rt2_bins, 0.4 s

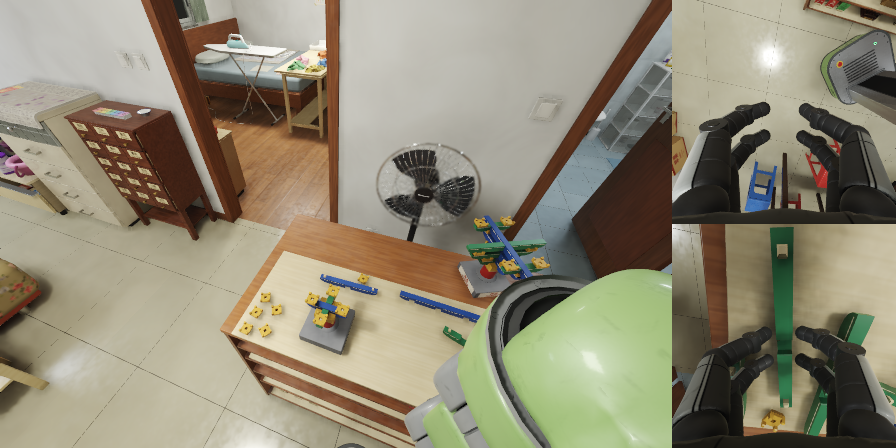R 49 -634 855, 0 1 -100, 55 84 0, 25, tips 18 -21 147, 18 21 147, -18 21 147, -18 -21 147. L 327 497 1046, 0 0 -100, -55 -84 0, 31, tips 18 24 146, 18 -23 146, -18 -24 147, -18 24 146. Base. Head -25 45. Camera 105 -36 1684, 64 -30 -70, -42 -91 0

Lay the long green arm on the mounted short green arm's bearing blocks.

0 128 129 127 128 128 128 215 128 131 128 128 125 128 128 125 128 128 131 128 128 128 128 128 128 128 191 128 128 128 128 128 128 128 128 128 128 128 128 128 128 128 128 128
